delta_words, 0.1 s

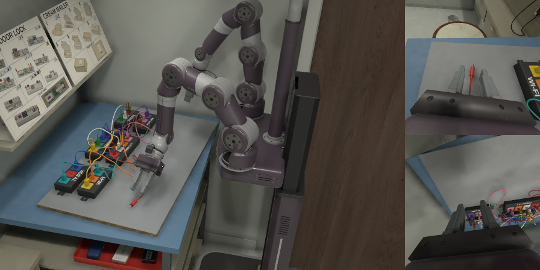R -10 868 1800, -24 97 7, -27 0 -96, 36. L -176 1004 1293, -35 62 -71, -89 1 45, 36. Base. Camera 1074, 3 51 86, 100 -6 0

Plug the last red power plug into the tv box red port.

R right 0 L down 10 tipaway 0 B500500500
